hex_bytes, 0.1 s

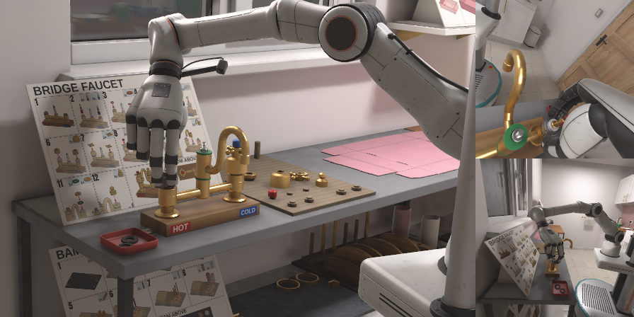R -121 445 1514, 0 100 -1, -7 -1 -100, 42, tips 21 35 177, 34 98 178, 9 98 178, -14 57 93, -31 55 85. Base. Camera 559, 1 26 97, 100 -4 0

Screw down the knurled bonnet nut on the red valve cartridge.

800800800800800800B0A800800800800800800800800800800800800800800800800800800
